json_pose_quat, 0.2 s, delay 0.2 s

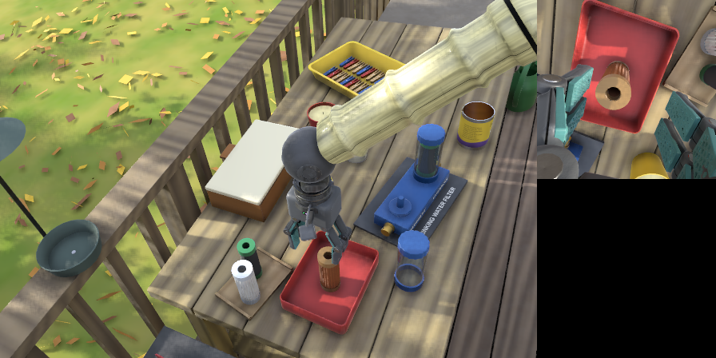R 842 -225 156, 0 0 -100, 80 -60 0, 74. Base. Camera 908 304 889, 0 -70 -71, -98 14 -14
{"arm": {"position": [0.842, -0.225, 0.156], "rotation": [0.002, 0.894, 0.447, 0.001], "gripper": 0.074}, "base": [0.000, 0.000, 0.000]}

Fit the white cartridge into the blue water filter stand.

{"arm": {"position": [0.951, -0.229, 0.178], "rotation": [0.002, 0.844, 0.537, -0.001]}, "base": [0.000, 0.000, 0.001]}
